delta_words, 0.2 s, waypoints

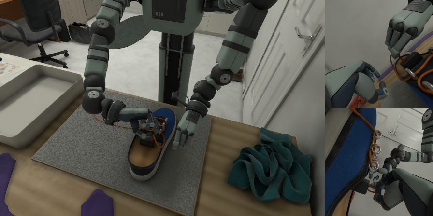R -12 446 324, 54 43 -73, 84 -25 48, 0, tips 11 35 89, 16 43 91, 6 38 52, -8 36 47. L 52 468 305, -33 83 -46, 25 54 80, 7, tips 15 -25 91, 15 -54 92, 5 -36 62, -8 -34 55. Base. Camera 582, 2 71 71, 100 -3 0

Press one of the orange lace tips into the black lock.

R right 0 tipnear 1 tipleft 1 open 1t509524479i507475476m500500500r500499501 L right 1 up 1 away 1 tipaway 0 open 1t500500500i501500500m500500500r500500500 B500501500
